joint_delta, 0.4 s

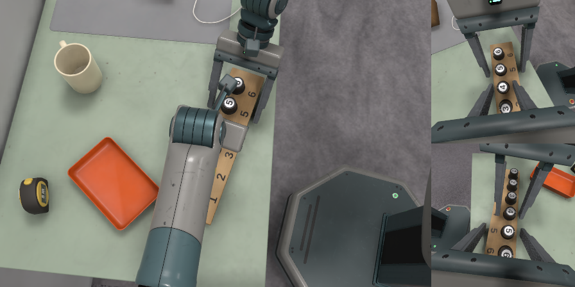R joints 95 51 -103 120 -81 50 -21, 529 -116 26, 4 53 -85, 100 -8 0, 97. L joints 93 22 -95 106 -84 62 -12, 545 -65 42, -3 -41 -91, -100 8 0, 54. Torso joints 624. Camera 469 218 830, 9 -29 -95, -96 -28 -1

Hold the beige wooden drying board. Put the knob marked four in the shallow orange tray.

R502498491498500493498492 L499500497501497496501500 T497
